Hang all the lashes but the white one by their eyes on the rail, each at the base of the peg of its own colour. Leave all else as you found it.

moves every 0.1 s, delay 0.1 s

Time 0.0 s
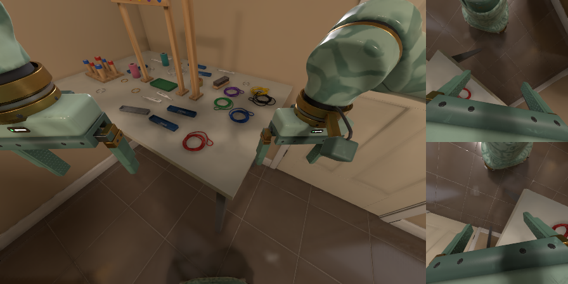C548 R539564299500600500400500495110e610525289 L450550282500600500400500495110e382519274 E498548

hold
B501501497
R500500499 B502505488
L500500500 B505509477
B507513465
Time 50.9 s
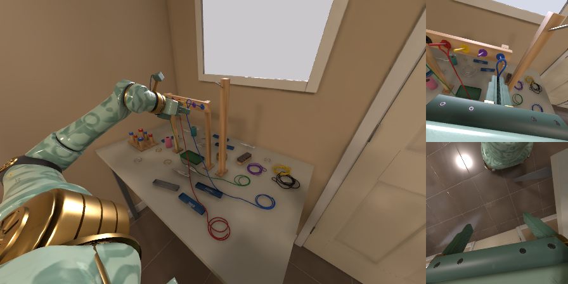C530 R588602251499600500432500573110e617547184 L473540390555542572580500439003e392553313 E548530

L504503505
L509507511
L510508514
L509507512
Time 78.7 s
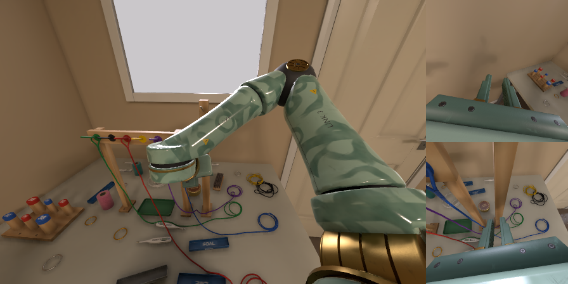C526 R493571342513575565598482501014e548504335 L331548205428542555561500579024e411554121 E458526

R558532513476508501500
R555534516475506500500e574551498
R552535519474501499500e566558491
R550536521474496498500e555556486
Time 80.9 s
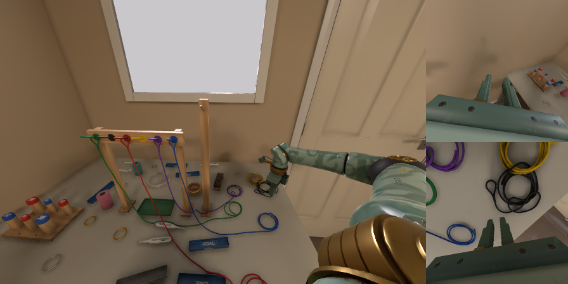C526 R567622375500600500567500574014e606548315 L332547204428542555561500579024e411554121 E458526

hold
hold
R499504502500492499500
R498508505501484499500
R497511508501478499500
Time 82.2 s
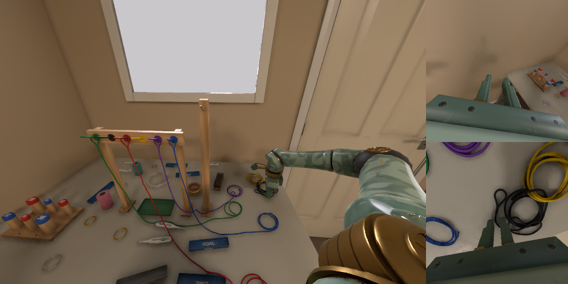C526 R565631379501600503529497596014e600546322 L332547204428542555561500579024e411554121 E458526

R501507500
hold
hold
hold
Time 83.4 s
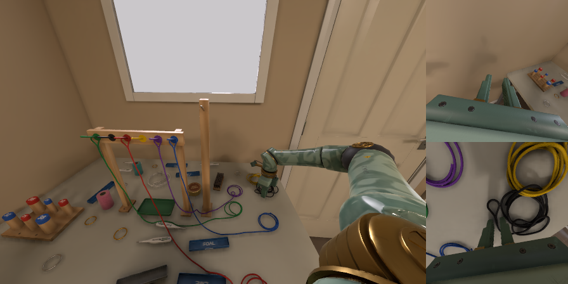C526 R561632381500600500566500575005e595545326 L332547204428542555561500579024e411554121 E458526

hold
R500498500
R501487500
R501476500
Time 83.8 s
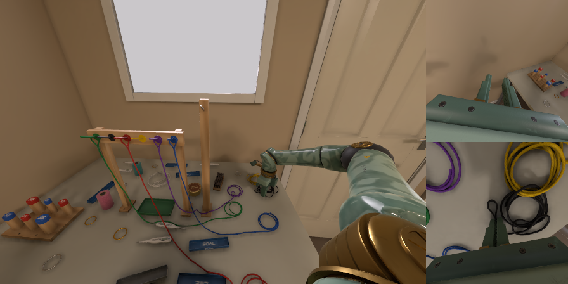C526 R560632381501600500567499574003e596545325 L332547204428542555561500579024e411554121 E458526

R500473500
R500477500
R500487500499500500500
hold
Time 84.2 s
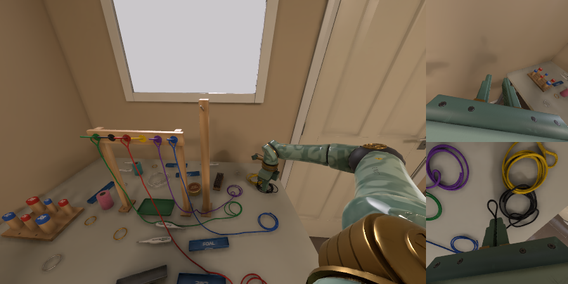C526 R561621382500600501567499574003e599545323 L332547204428542555561500579024e411554121 E458526

hold
hold
R490490491499506500500
R479479481498512499500
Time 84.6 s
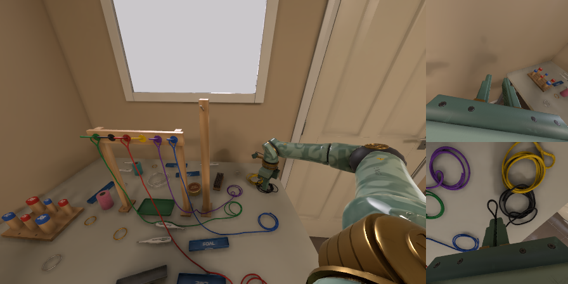C526 R560621381500600500568500574003e599545323 L332547204428542555561500579024e411554121 E458526

R470471472499516497500
R464468466499519495500
R462467463501519493500
R462467463503517492500
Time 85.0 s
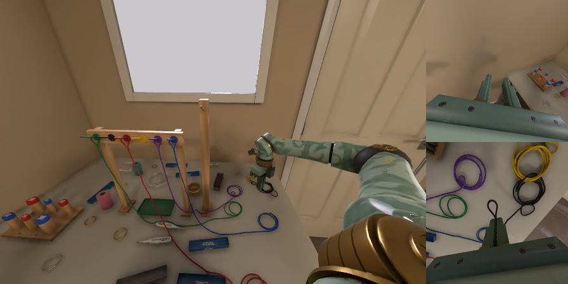C526 R549611371504600499582498558003e600544322 L332547204428542555561500579024e411554121 E458526

R462468463507515491500
R462468463511513491500
R461469464515509493500
R460469465517504494500
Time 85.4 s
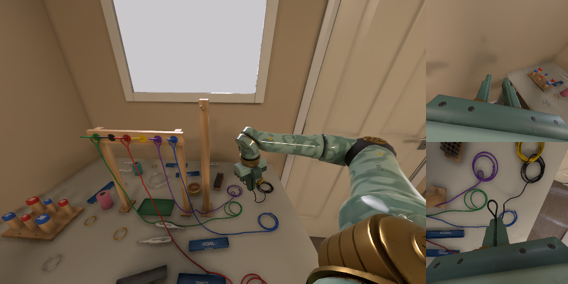C526 R532595354518598510591480535003e591539330 L332547204428542555561500579024e411554121 E458526

R457471468519496494500
R453473472519490494500e438469527
R448475475519486493500e425456521
R446475478518484493500e417446509
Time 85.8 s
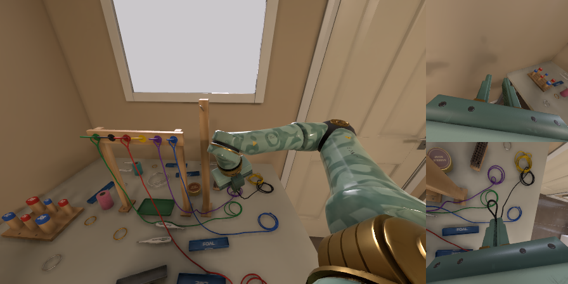C526 R513584341523590538587463534003e565527340 L331548205428542555561500579024e411554121 E458526

R445476483517487495500e419451497
R443475486516492498500e422455485
R441476489515497502500e428465479
R440477490514500504500e435472474
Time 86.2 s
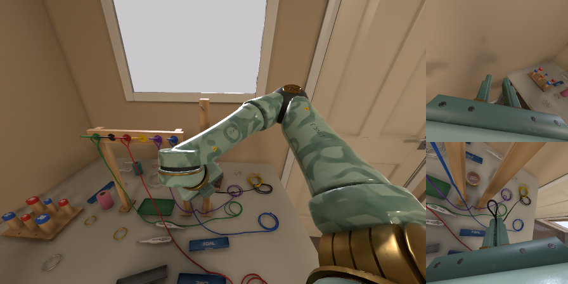C526 R490573333521575563578449535003e532507335 L332547204428542555561500579024e411554121 E458526

R439478492513503507500e441479470
R440478493512505509500
R440478493511507511500
R440478493511507513500e455492464
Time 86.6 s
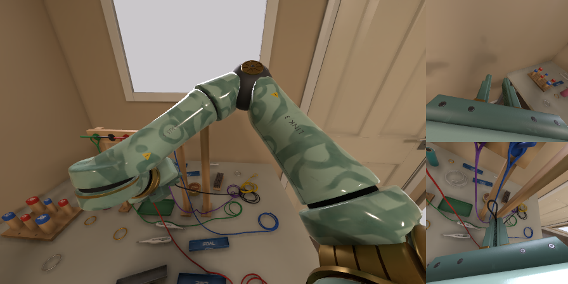C526 R464564329518564574585452521003e509500322 L332547204428542555561500579024e411554121 E458526

R439478494511507515500e458495463
R439476494511507517500
R439475496511506518500
R440474499512505519500
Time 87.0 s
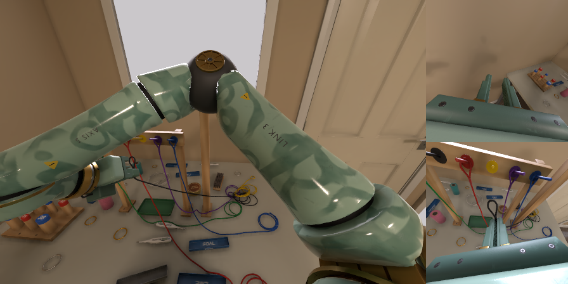C526 R442556327515557581594466506003e496500310 L332547204428542555561500579024e411554121 E458526

R441472502513505520500
R446472507513505520500
R465481515509503514500
R485490522505500507500
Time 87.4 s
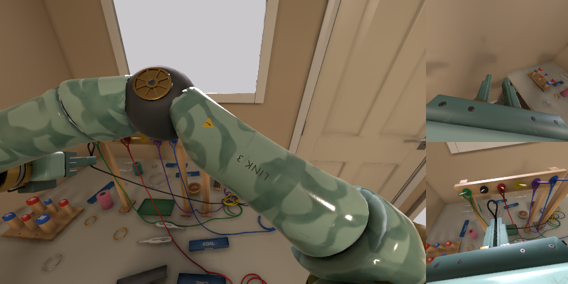C526 R415544327508544589600496493003e481508293 L332547204428542555561500579024e411554121 E458526

R497496518
R501499509500500501500
hold
hold
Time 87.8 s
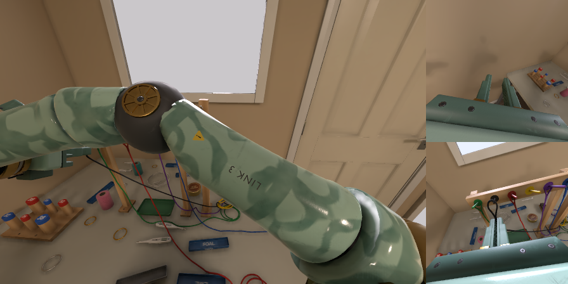C526 R413543332506542590600500493003e480509295 L332547204428542555561500579024e411554121 E458526

hold
hold
R502499501
hold
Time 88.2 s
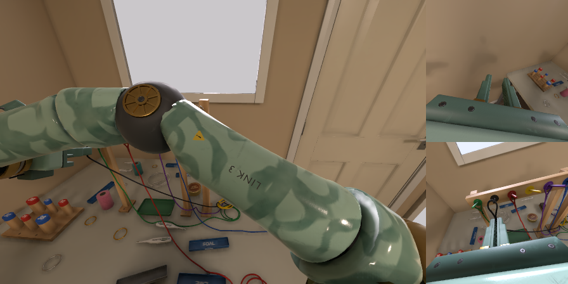C526 R413543332506542590600500493003e481509295 L332547204428542555561500579024e411554121 E458526

hold
hold
hold
hold
hold
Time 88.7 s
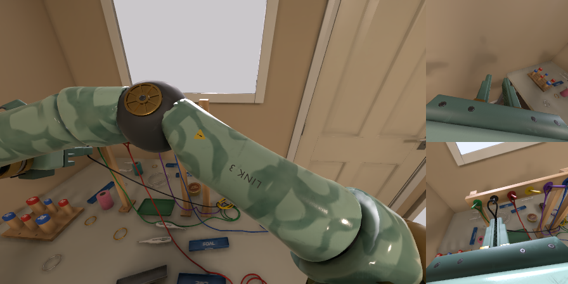C526 R413543333506542590600500493003e481508295 L332547204428542555561500579024e411554121 E458526

hold
hold
hold
hold
hold
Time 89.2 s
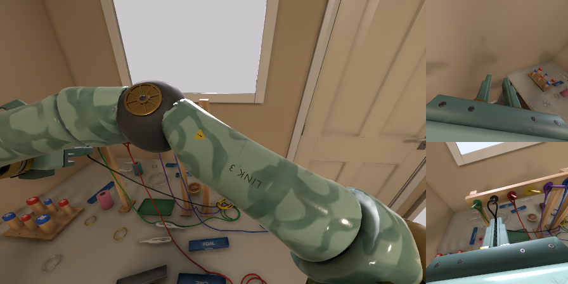C526 R413543333506542590600500493003e481508295 L332547204428542555561500579024e411554121 E458526

hold
hold
hold
hold
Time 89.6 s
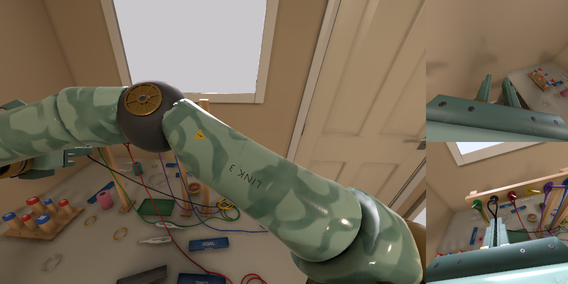C526 R413543333506542590600500493003e481508295 L332547204428542555561500579024e411554121 E458526

R501500501
R502504507
R502507514
R502508517
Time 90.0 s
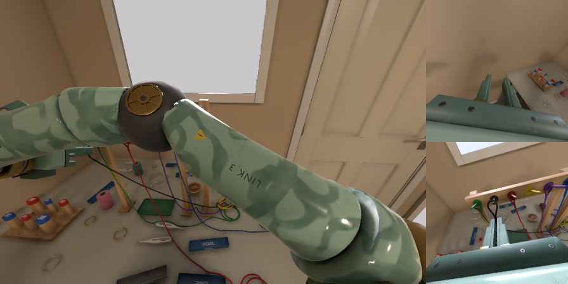C526 R414544335506542590600500493003e481509297 L332547204428542555561500579024e411554121 E458526

R502507516
R502507515
R502507516
R502509518
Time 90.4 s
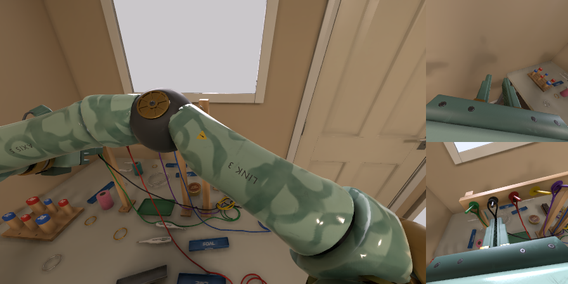C526 R414547341507542590600500493003e482512301 L332547204428542555561500579024e411554121 E458526

R502510520
R502510517
R502510511500500500521e501504504
R501506505
